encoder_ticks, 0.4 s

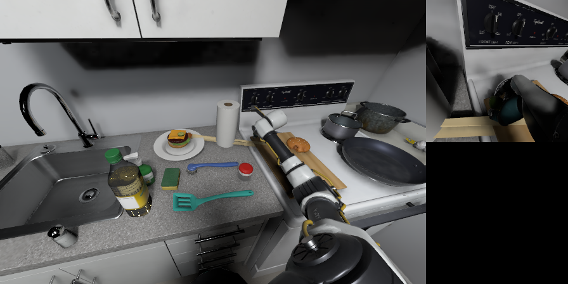R joints 24 52 79 27 -68 65, 524 -633 57, 35 14 -93, 41 -91 2, 16, tips 15 25 124, 15 68 125, 7 44 72, -10 40 64, -21 39 57. Torso joints 353. Base. Head -33 37. Camera 81 -54 551, 65 -43 -63, -54 -84 1
2321,2639,2947,2354,1278,2792,16,15,25,124,15,68,125,7,44,72,-10,40,64,-21,39,57,353,0,0,2048,1673,2469

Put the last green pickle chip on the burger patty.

2263,2657,3085,2353,1211,2877,1,15,28,124,15,66,126,6,44,72,-10,41,64,-21,39,57,353,0,0,2048,1673,2469
